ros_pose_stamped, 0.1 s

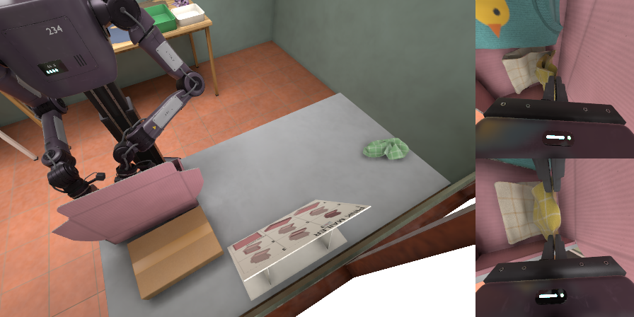R 441 -130 100, 49 18 -85, 86 1 50, 3. L 439 -33 109, 48 -32 -82, 86 1 50, 2. Base. Camera 935 215 885, -52 22 -83, 45 89 -4
right_pose: {position: {x: 0.4406, y: -0.1305, z: 0.1001}, orientation: {x: 0.661, y: 0.699, z: 0.244, w: 0.121}}
right_gripper: {position: 0.0028}
left_pose: {position: {x: 0.4395, y: -0.0329, z: 0.1093}, orientation: {x: 0.701, y: 0.646, z: 0.071, w: 0.293}}
left_gripper: {position: 0.0024}
base: {forward: 0.0000, left: 0.0000, turn_left: 0.000}

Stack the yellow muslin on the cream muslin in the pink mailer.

right_pose: {position: {x: 0.4264, y: -0.1300, z: 0.0859}, orientation: {x: 0.667, y: 0.702, z: 0.228, w: 0.103}}
right_gripper: {position: 0.0000}
left_pose: {position: {x: 0.4261, y: -0.0317, z: 0.0961}, orientation: {x: 0.703, y: 0.653, z: 0.054, w: 0.276}}
left_gripper: {position: 0.0003}
base: {forward: 0.0001, left: 0.0002, turn_left: 0.000}
